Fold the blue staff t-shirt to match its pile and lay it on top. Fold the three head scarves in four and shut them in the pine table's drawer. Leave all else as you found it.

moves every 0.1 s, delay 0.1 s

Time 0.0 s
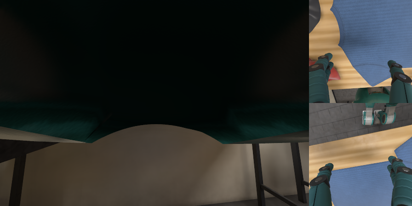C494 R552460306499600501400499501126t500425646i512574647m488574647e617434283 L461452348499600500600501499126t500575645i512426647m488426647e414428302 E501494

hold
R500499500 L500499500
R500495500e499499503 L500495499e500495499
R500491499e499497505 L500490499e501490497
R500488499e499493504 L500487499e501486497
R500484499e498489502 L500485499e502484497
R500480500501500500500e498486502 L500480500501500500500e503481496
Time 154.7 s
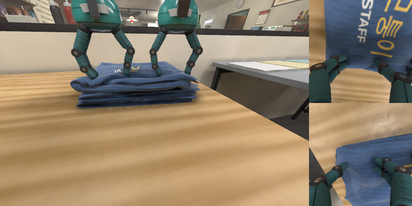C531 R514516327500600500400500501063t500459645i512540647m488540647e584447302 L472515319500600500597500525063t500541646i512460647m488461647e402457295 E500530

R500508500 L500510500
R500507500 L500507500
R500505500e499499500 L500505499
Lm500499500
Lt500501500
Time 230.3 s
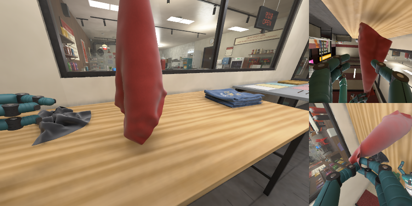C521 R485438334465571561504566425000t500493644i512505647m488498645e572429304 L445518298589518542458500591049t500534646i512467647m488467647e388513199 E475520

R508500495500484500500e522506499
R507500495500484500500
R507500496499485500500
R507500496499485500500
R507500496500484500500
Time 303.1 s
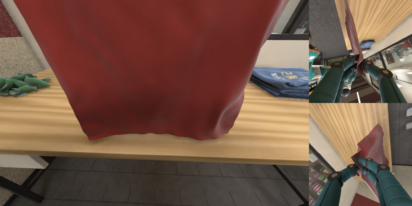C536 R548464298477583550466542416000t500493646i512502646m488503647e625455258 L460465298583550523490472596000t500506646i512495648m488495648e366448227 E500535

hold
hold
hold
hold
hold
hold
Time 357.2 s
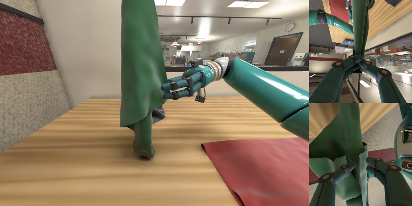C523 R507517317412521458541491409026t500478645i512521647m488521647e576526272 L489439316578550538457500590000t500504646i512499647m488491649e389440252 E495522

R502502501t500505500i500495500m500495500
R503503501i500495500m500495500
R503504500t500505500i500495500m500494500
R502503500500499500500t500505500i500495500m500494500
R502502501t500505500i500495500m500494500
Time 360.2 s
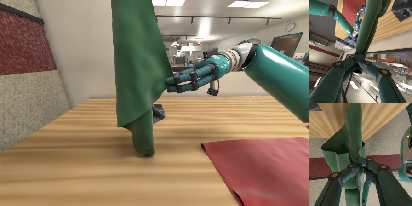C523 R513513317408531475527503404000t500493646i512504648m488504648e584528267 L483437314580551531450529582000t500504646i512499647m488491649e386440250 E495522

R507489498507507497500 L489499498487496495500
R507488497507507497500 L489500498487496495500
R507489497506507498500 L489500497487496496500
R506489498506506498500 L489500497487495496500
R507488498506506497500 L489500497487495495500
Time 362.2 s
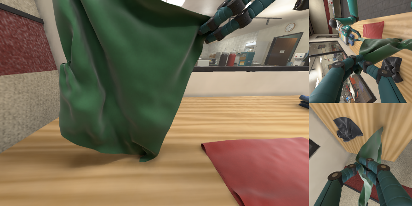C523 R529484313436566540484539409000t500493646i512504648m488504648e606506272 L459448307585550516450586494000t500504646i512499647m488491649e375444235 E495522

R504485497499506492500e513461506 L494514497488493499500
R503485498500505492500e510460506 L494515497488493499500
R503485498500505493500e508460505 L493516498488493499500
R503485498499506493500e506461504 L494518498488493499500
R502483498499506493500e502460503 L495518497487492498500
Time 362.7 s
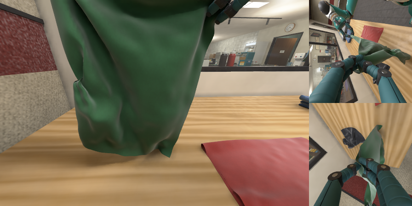C523 R531476312451574545480541411000t500493646i512504648m488504648e613485275 L455456305584552515455583468000t500504646i512499647m488491649e373445231 E495522

R502483498499506493500e500461502 L495518497488492498500
R502485498499506493500e498463502 L495518497488493499500
R501489499500504494500e498473501 L496515498491495499500
R500492500500503496500e498482500 L498509499494497499500
R500495500e499490499 L500505500497498500500
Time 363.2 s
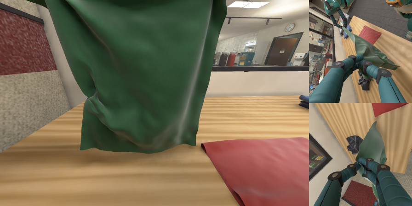C523 R532468311466580549476543413000t500493646i512504648m488504648e613465276 L452466304584552515463575445000t500504646i512499647m488491649e372446228 E495522

R500499500500500500500e500498500
L500500500
hold
hold
hold
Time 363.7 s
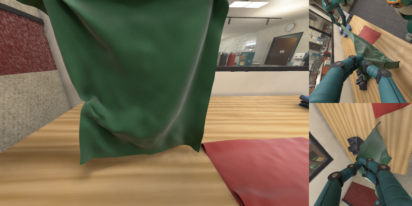C523 R532467311468581549475543413000t500493646i512504648m488504648e612463276 L452467303584553515464573442000t500504646i512499647m488491649e371446228 E495522

hold
hold
E501498
E507486
E516468
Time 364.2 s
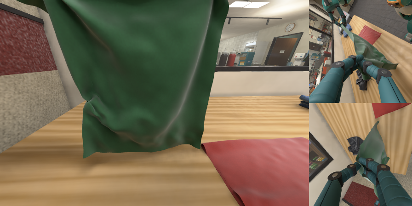C523 R532467311468581549475543413000t500493646i512504648m488504648e612463276 L452467304584553515464573442000t500504646i512499647m488491649e371447228 E495522

E521458
E518465
hold
hold
hold
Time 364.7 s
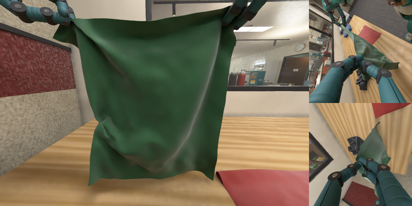C513 R539470308472581552468543416000t500493646i512504648m488504648e616466267 L459471307585553508459573445000t500504646i512499647m488491649e372450238 E500513

hold
hold
hold
hold
hold
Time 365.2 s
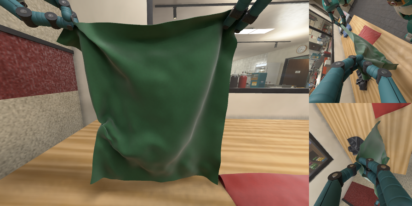C513 R540471308472581552468543416000t500493646i512504648m488504648e616467266 L459471307585553508459573446000t500504646i512499647m488491649e372450239 E500512

hold
hold
hold
hold
hold
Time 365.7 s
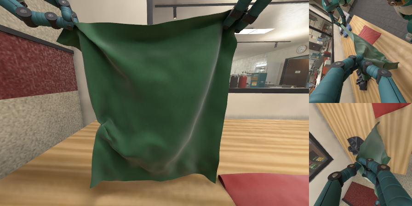C513 R540471308472581552468543416000t500493646i512504648m488504648e616467266 L459471307585553508459573446000t500504646i512499647m488491649e372450239 E500512

hold
hold
hold
hold
hold
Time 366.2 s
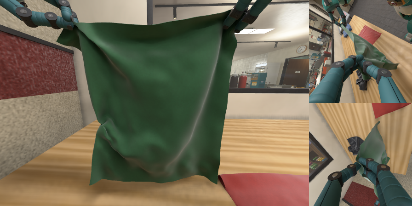C513 R540471308472581552468543416000t500493646i512504648m488504648e616467266 L459471307585553508459573446000t500504646i512499647m488491649e372450239 E500512

L499500500498499500500
L497500500496498499500
L495499500493497498500
L494499500491496498500
L494499500490495498500
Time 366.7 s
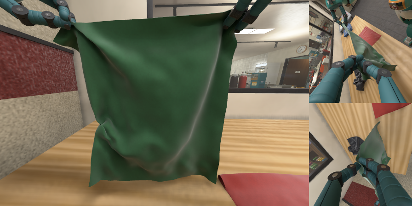C513 R540471308472581552468543416000t500493646i512504648m488504648e616467266 L457471307585552507463569438000t500504646i512499647m488491649e372450239 E500512

L494500500491495498500
L494500501491496499500
L494499501491496499500
L495499500492496499500
L496500500495497499500
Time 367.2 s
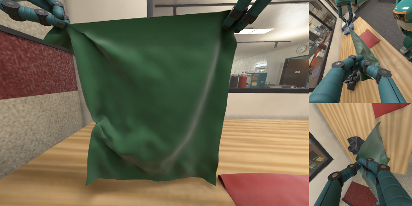C513 R539471308472581552468543416000t500493646i512504648m488504649e616467266 L454470307586550505471557423000t500504646i512499647m488491649e371450238 E500512

L497500500497499499500t500491496i500506497m500513495
Lt500489494i500508496m500514494
R501500500 L499500500500500500500t500488494i500509496m500515494
Lt500487493i500510495m500516493
Lt500485492i500511495m500518492
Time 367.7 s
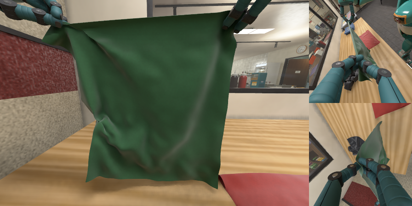C513 R539471308472581552468543416000t500493646i512504648m488504649e616467266 L454470307587550504472555421000t500503646i512500646m488491649e371450238 E500512

Li500511494
hold
hold
hold
hold
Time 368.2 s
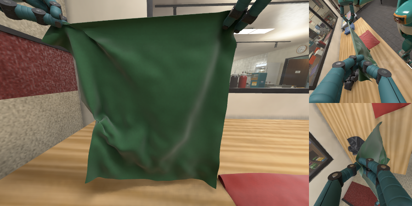C513 R539471308472581552468543416000t500493646i512504648m488504649e616467266 L454470307587550505472555421000t500503646i512500646m488492649e371450238 E500512

hold
hold
hold
hold
hold
hold
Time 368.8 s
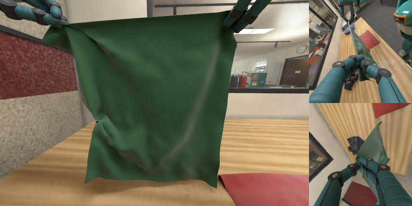C513 R539471308472581552468543416000t500493646i512504648m488504649e616467266 L454470307587550505472555421000t500503646i512500646m488492649e371450238 E500512

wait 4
Lt500488494i500507496m500515493
L498500500t500491495i500505497m500513494
L497500500t500493496i500504498m500512495
L496500500t500494497i500504498m500510496
L496499500t500495498i500502499m500509496
L497499500501500500500t500496498
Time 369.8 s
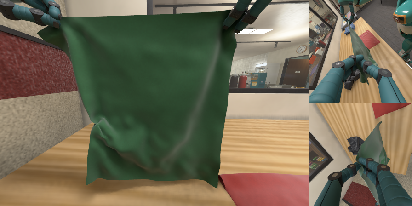C513 R540471308472581552468543416000t500493646i512504648m488504649e616467266 L453470307587550505472555421000t500504646i512499646m488492649e371450237 E500512

L497500500m500508497
L497500500t500496499
L497500500i500502499
L497500500m500507497
L498500500500499500500
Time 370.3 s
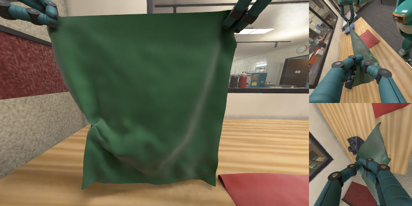C513 R540471308472581552468543416000t500493646i512504648m488504649e616467266 L451470307587550505472556422000t500504646i512499647m488492649e371451236 E500512

Lt500497498
hold
hold
Lt500497499
hold
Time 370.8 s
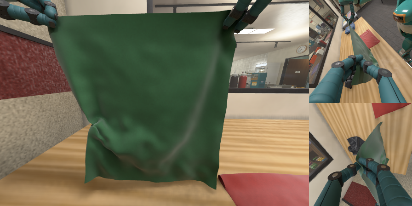C513 R539471308472581552468543416000t500493646i512504648m488504649e616467266 L451470307587550506473556422000t500504646i512498647m488492649e371451236 E500512

hold
hold
hold
hold
hold
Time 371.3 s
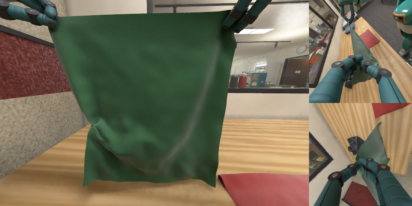C513 R540471308472581552468543416000t500493646i512504648m488504649e616467266 L451470307587550506473556422000t500504646i512498647m488493649e371451236 E500512

hold
hold
hold
hold
hold
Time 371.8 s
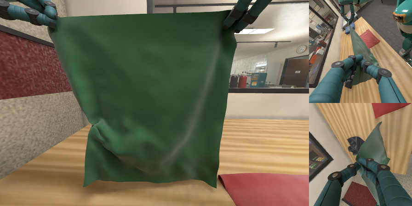C513 R540471308472581552468543416000t500493646i512504648m488504649e616467266 L451470307587550506473556422000t500504646i512498647m488493648e371451236 E500512

hold
hold
hold
hold
hold
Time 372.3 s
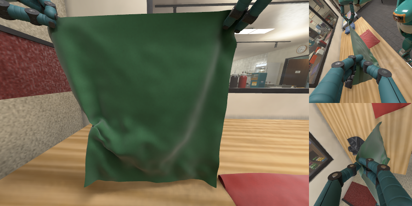C513 R540471308472581552468543416000t500493646i512504648m488504649e616467266 L451470307587550506473556422000t500504646i512498647m488493648e371451236 E500512

hold
hold
hold
hold
Li500502499
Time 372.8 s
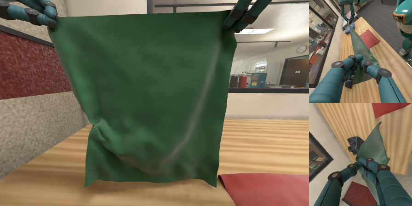C513 R540471308472581552468543416000t500493646i512504648m488504649e616467266 L451470307587550506473556422000t500504646i512498647m488494648e371451236 E500512

hold
hold
hold
hold
hold
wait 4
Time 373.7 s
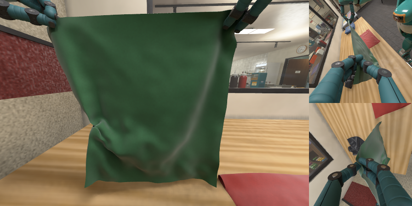C513 R540471308472581552468543416000t500493646i512504648m488504649e616467266 L451470307587550506473556422000t500504646i512498647m488494648e371450236 E500512

hold
hold
hold
hold
L499500500501500501500
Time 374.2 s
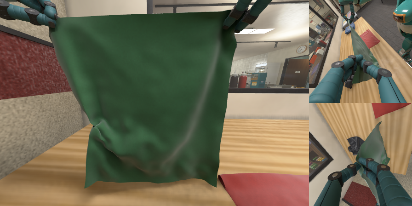C513 R540471308472581552468543416000t500493646i512504648m488504649e616467266 L451470307587550506473556422000t500504646i512498647m488494648e371450236 E500512

L498500500502499501500
L497500500502498500500
L496500499502498500500
L496500500502499500500
L496500500502499501500
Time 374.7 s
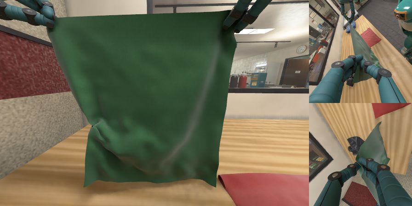C513 R539471308472581552468543416000t500493646i512504648m488504649e616467266 L450470307586550509474559423000t500504646i512498647m488494648e370450234 E500512

L495500500502498501500
L496500499503498500500
L496500500502498500500
L495500500502498501500
L495500500502498501500
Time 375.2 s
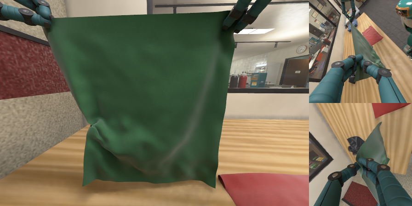C513 R539471308472581552468543416000t500493646i512504648m488504649e616467266 L448470307585550514476561425000t500504646i512498647m488494648e369450231 E500512

Rm500488494 L495500500502498501500
L495500500502498500500
L495500500502499500500
hold
hold
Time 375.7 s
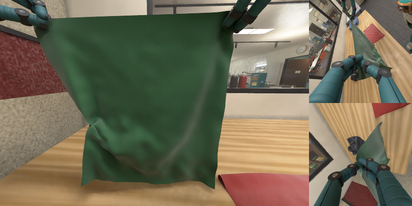C513 R539471308472581552468543416000t500493646i512504647m488504649e616467266 L446470307585550518477564427000t500504646i512498647m488493648e368450228 E500512

hold
hold
hold
hold
hold
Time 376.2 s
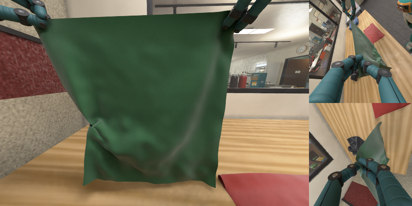C513 R539471308472581552468543416000t500493646i512504647m488504649e616467266 L446470307585550518477564427000t500504646i512498647m488493648e368450228 E500512

hold
hold
hold
hold
L500500500
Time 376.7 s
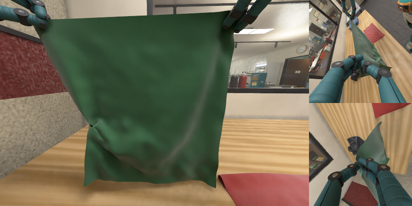C513 R539471308472581552468543416000t500493646i512504647m488504649e616467266 L446470307585550518477564427000t500504646i512498647m488493648e368450228 E500512

L501500500500499500500t500494497i500504498m500508497
L502500500t500491496i500506497m500510496
L503500500
L503500500i500506497
L502499500t500494497i500505498m500508496
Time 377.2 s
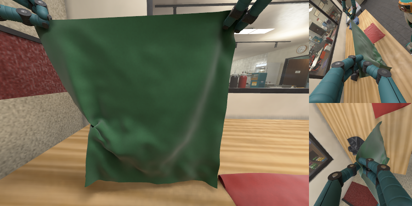C513 R540471308472581552468543416000t500493646i512504647m488504649e616467266 L447470307584550519478564426000t500503646i512499647m488494648e368450228 E500512

Lt500496498i500503499m500506497
hold
hold
hold
B492502500
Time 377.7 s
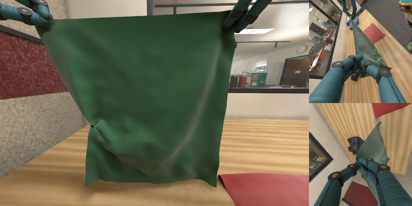C513 R540471308472581552468543416000t500493646i512504648m488504649e616467266 L448470307584550519478564426000t500503646i512498647m488494648e368450228 E500512

B478504500
B463507500
B453509500
B451510500
B456509500
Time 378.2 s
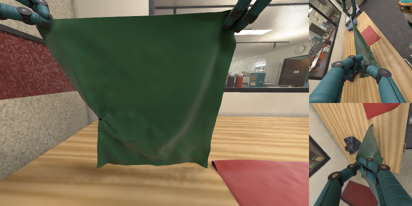C512 R540470307472580552468543416000t500493646i512504648m488504649e616467267 L448470307584550519478564427000t500503646i512498647m488495648e368450229 E500512

L500503504500500500500 B467507500
L501502504 B484503500
hold
hold
hold
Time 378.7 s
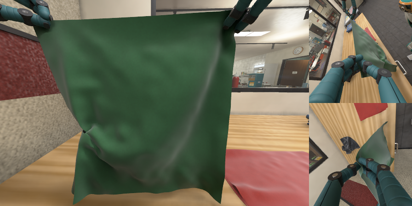C513 R540471308472581552468543416000t500493646i512504648m488504649e616467266 L448470307584550519478564427000t500503646i512498647m488495648e368450228 E500512

hold
hold
hold
hold
hold
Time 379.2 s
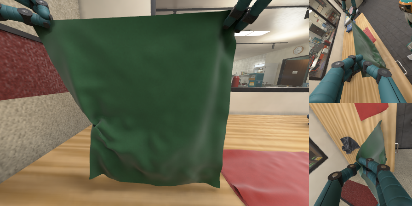C513 R540471308472581552468543416000t500493646i512504648m488504649e616467266 L448470307584550519478565427000t500503646i512498647m488495647e368450228 E500512

hold
hold
E500501
E500516
E500543
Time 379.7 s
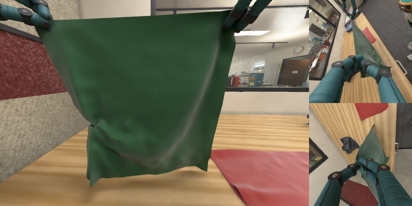C513 R540470308472581552468543416000t500493646i512504648m488504649e616466266 L448470307584550519478564427000t500503646i512498647m488495647e368450228 E500512

E500570
E500582
E500572
hold
hold
